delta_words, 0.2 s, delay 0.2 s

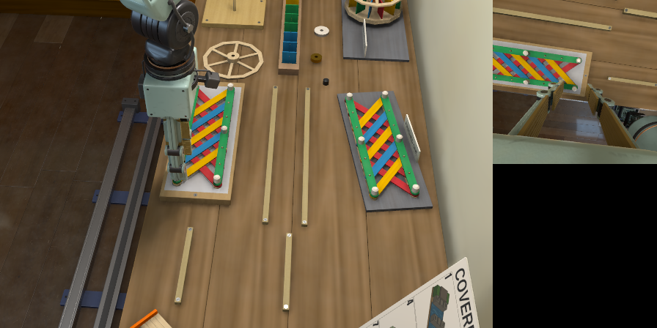R -139 984 944, 0 100 0, -8 0 -100, 60. Camera 1079, 0 73 69, 100 0 0

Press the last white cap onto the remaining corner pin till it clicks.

R right 81 up 32 away 11 tipaway 0
